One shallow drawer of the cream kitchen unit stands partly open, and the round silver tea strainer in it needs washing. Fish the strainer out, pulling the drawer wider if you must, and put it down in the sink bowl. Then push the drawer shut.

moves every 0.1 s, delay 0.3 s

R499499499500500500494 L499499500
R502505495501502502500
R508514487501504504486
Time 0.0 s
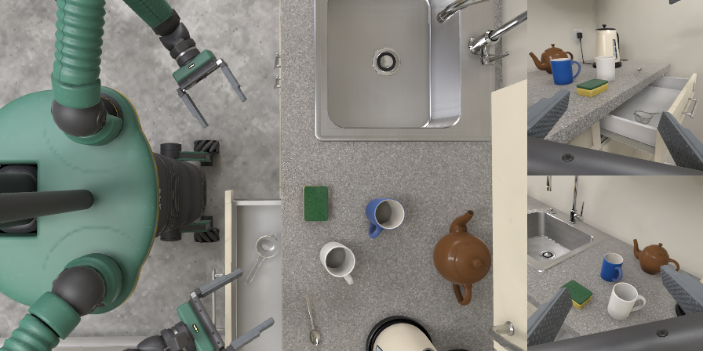C589 R502731189584535541553457427110e371699136 L482782291554507416418526449110e422702347

R514525478502507507500
R517535471503511510488
R518541466504513513500
R517544464504514514488
R514545464504514514500
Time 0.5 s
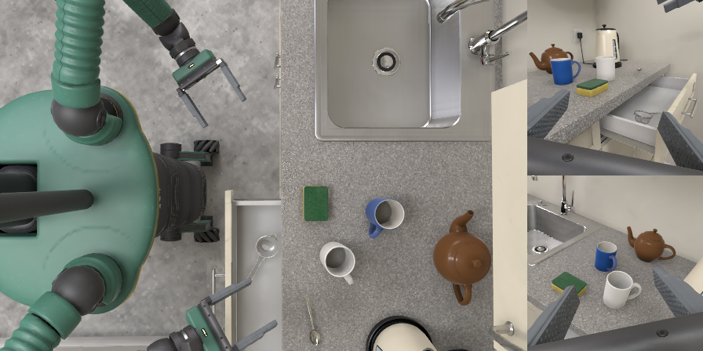C589 R506739182584540536551462422085e374695137 L481782291554507416418525449110e422702347

R510546465503514514490
R505546466503514514500
R500545467503515514490
R493545469504515514500
R486545471503514514491
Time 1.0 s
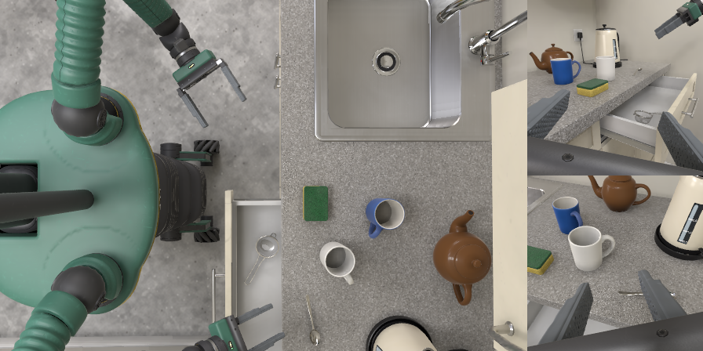C589 R514763165579558520538480410058e391685141 L482782291554507416418525449110e422702347

R476545474503514514500 L499498499
R468544477503514514493
R465545480504514513500 L500501492502501501500
R467547482503513513500 L501506482506502502497
R476548485502510511500 L504511468510503503500
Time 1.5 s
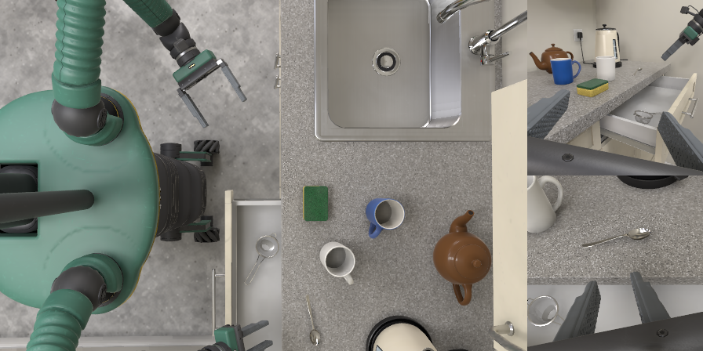C589 R507788150566575507518493402033e406682145 L482782291554507416418525449110e422702347

R488546489501506507500e538515491 L507515457514505504495
R497545494501504504500 L507518450517506505500
R502544497500502502497 L506519448518505506500
R496535500 L506519448518505506500
R485520500 L506519449518506506496
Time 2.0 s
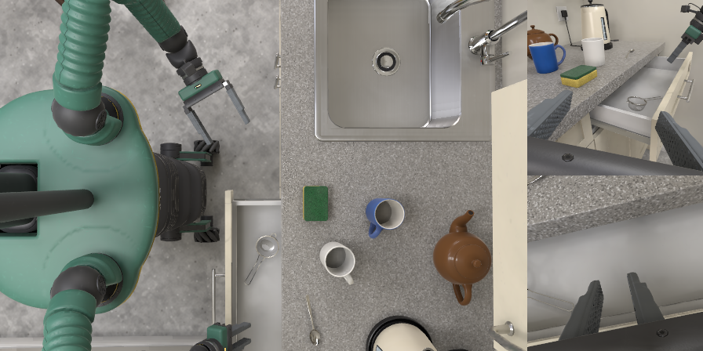C589 R496813142553585501501500400032e420685142 L484788276549523416414529458104e428698342

R473508501500500501500 L505519450518506506500
R466502501500500502500 L505518450518505506500
R463499502500500504500 L505518450517505506500
R469495501501500504500 L505517450517505505495
R483485501 L507517451518505505500
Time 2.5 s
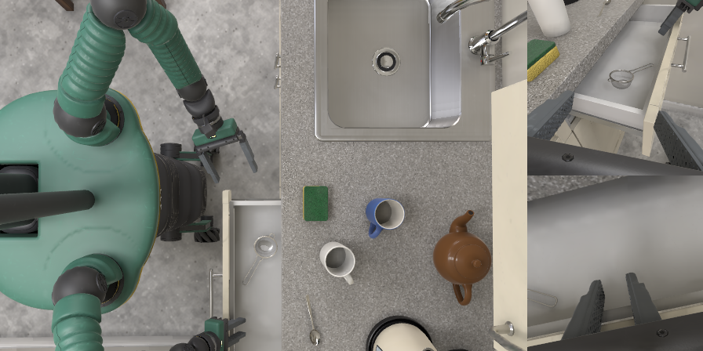C589 R490826142551586500500500400029e428694135 L489799249536554424407529477100e441691326

R497476501500500502500 L508517451518505505500
R504464500500500502500 L507516452517505505500
R505454501500500503500 L507515454517505505497
R502454501500500503500 L505512461514504505500
R500463502500500502500 L504508471511503503500
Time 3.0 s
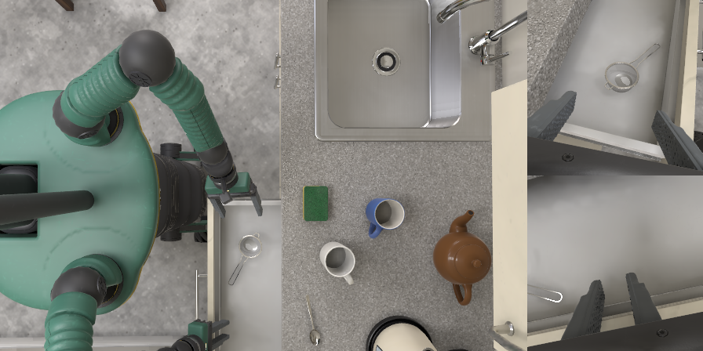C589 R481819142546589500500500400029e420688139 L492809223522578441403524495095e454689301

R500477502 L503504483507502501500
R500489501501499501500
L500499499
hold
hold
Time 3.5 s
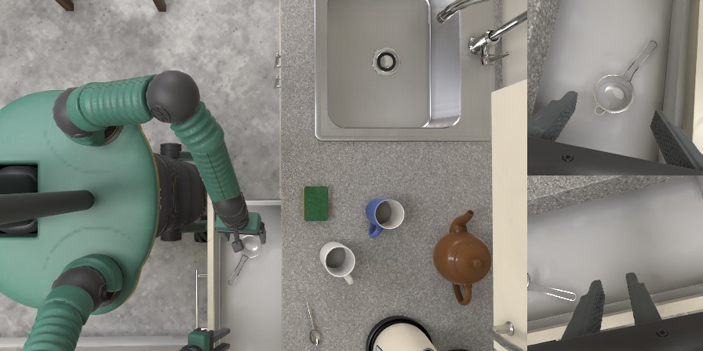C589 R482802142542591500500499400029e408677154 L495815207513590457402517506092e463697286

hold
hold
R498497501 L499498502
R498497502 L499497502
hold
hold
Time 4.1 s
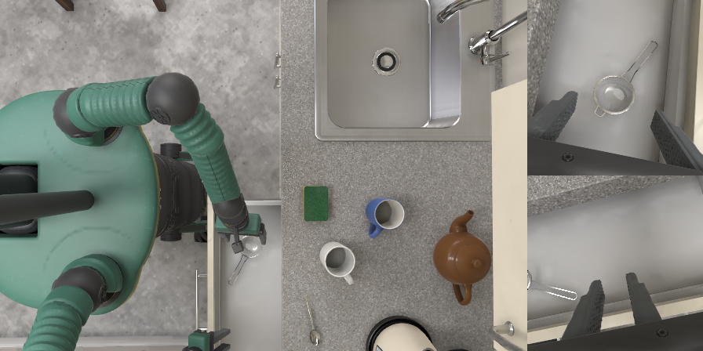C589 R482802142542591501501500400029e408677153 L495815207514589457402518505092e463697285

hold
L501507495500499500500
L504516488
L506528483499499500500
L507535483499499500500
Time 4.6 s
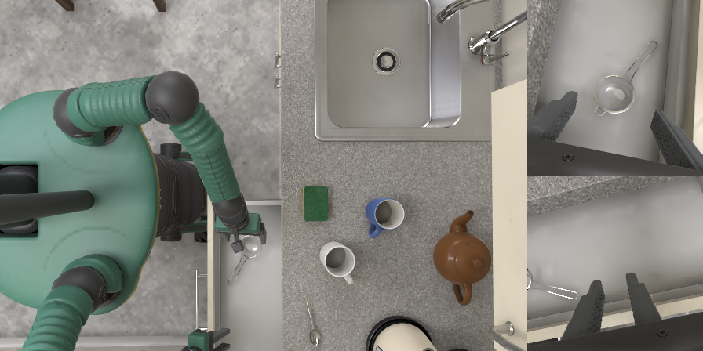C589 R482801142542591501501500400029e407677153 L495815207514589457402518505092e463697286

L505534488500499500500
L502528493
L501520496
L501515497
L500508499
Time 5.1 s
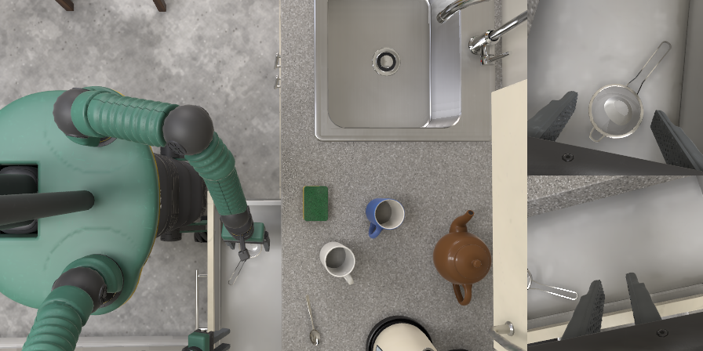C589 R482801142542591501501500400029e407677153 L498831199513589457401516504092e469707273

R499498501
hold
hold
L499498501500500500464
hold
